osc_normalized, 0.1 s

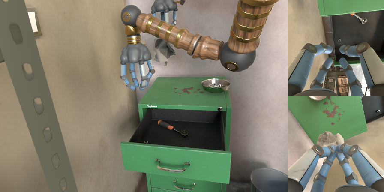R 837 56 1170, 0 0 -100, 33 94 0, 5, tips 0 -11 179, 13 0 180, 0 13 180, -14 1 179. L 631 314 994, 0 0 -100, 0 -100 0, 36, tips 0 28 179, 27 0 179, 0 -28 179, -28 0 179. Camera -195 620 1297, 86 -34 -38, -40 -91 -10

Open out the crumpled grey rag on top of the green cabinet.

[0.000, 0.000, 0.000, 0.000, 0.000, 0.000, 1.00, 0.000, 0.000, 0.000, 0.000, 0.000, 0.000, 0.000, 0.000, 0.000, 0.000, 0.000, 0.000, 0.000, 0.000, 0.000, 0.000, 0.000, 0.000, 0.63, 0.000, 0.000, 0.000, 0.000, 0.000, 0.000, 0.000, 0.000, 0.000, 0.000, 0.000, 0.000]
